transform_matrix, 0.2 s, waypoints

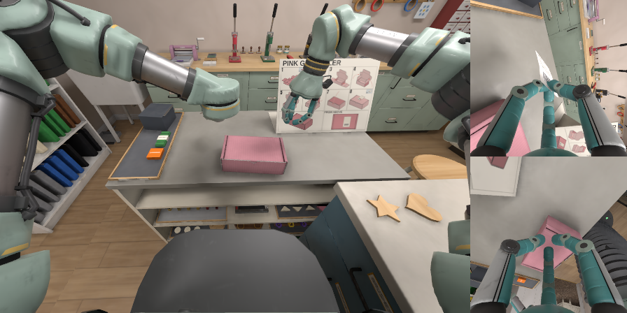R 573 -192 1010, 1 15 -99, -100 7 0, 14, tips 0 -15 147, 13 7 147, -13 7 146. L 616 73 1024, 82 18 -55, 49 27 83, 0, tips 0 9 146, 5 -2 146, -6 -3 146. Base. Head 0 45. Camera 108 -1 1298, 70 0 -71, 0 -100 0
right matrix: -0.071 -0.997 0.006 0.573 -0.987 0.071 0.146 -0.192 -0.146 0.004 -0.989 1.010; gripper: 0.014; thumb: 0.000 -0.015 0.147; index: 0.013 0.007 0.147; middle: -0.013 0.007 0.146
left matrix: -0.299 0.491 0.818 0.616 0.945 0.270 0.184 0.073 -0.131 0.828 -0.545 1.024; gripper: 0.000; thumb: 0.000 0.009 0.146; index: 0.005 -0.002 0.146; middle: -0.006 -0.003 0.146
base: 0.000 0.000 0.000
head: -0.001 0.785

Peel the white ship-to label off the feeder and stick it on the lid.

right matrix: -0.071 -0.997 0.007 0.573 -0.987 0.071 0.146 -0.192 -0.146 0.003 -0.989 1.010; middle: -0.013 0.007 0.147
left matrix: -0.020 0.603 0.797 0.559 0.987 0.141 -0.083 -0.006 -0.163 0.785 -0.598 1.022; gripper: 0.009; thumb: 0.000 -0.006 0.137; index: -0.015 0.008 0.132; middle: 0.012 0.007 0.132
